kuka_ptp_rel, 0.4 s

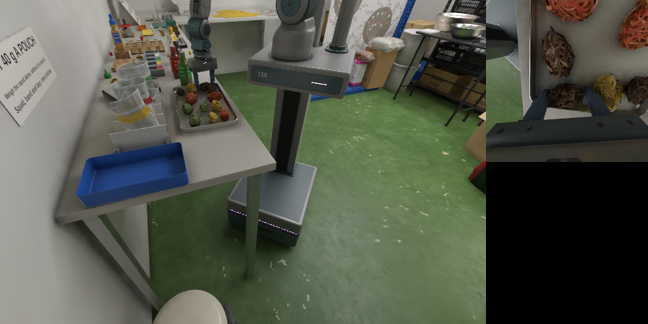R joints 100 45 23 133 -77 17 119, 128 -346 840, -1 -1 -100, 82 -57 0, 60. Torso joints 601. Base. Camera 938 191 1236, -69 -30 -66, -40 92 0

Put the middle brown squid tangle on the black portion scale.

PTP_REL {A1 0.39, A2 0.11, A3 0.30, A4 -0.18, A5 0.58, A6 0.27, A7 -0.77}
GRIP(48.1)
